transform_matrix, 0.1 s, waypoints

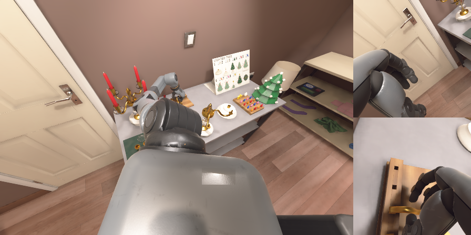R 130 -803 52, 33 -8 -94, -94 -16 -31, 10, tips 17 28 108, 26 65 109, 6 44 75, -13 40 66. L 507 102 411, 2 -1 -100, -48 88 -2, 39, tips 17 -19 124, 26 -75 125, 6 -75 125, -13 -40 67. Base. Head -84 50. Camera 56 -76 689, 7 -64 -77, -99 -10 0
right matrix: 0.124 -0.937 0.326 0.130 -0.984 -0.159 -0.083 -0.803 0.130 -0.311 -0.942 0.052; gripper: 0.010; thumb: 0.017 0.028 0.108; index: 0.026 0.065 0.109; middle: 0.006 0.044 0.075; ring: -0.013 0.040 0.066
left matrix: -0.876 -0.482 0.018 0.507 -0.482 0.876 -0.008 0.102 -0.012 -0.016 -1.000 0.411; gripper: 0.039; thumb: 0.017 -0.019 0.124; index: 0.026 -0.075 0.125; middle: 0.006 -0.075 0.125; ring: -0.013 -0.040 0.067
base: 0.000 0.000 0.000
head: -1.466 0.873

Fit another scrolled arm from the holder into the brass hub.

right matrix: 0.121 -0.938 0.325 0.133 -0.984 -0.156 -0.087 -0.804 0.132 -0.309 -0.942 0.043; gripper: 0.009; index: 0.025 0.065 0.109; middle: 0.006 0.044 0.074; ring: -0.013 0.041 0.066
left matrix: -0.876 -0.482 0.015 0.509 -0.482 0.876 -0.013 0.102 -0.006 -0.019 -1.000 0.411; ring: -0.013 -0.041 0.067
head: -1.462 0.873
